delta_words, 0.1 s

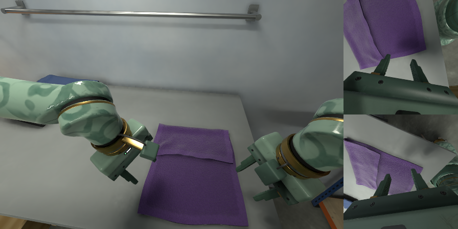R 177 350 182, -22 96 19, 39 27 -88, 55. L -71 351 217, 27 96 12, -63 27 -73, 55. Base. Head 8 40. Camera 1253, 0 64 77, 100 0 0

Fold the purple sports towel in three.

R left 8 down 2 near 10 tipnear 3 cw 9 tipright 3 L right 5 down 3 near 12 tipnear 2 ccw 9 tipleft 3 B500500500
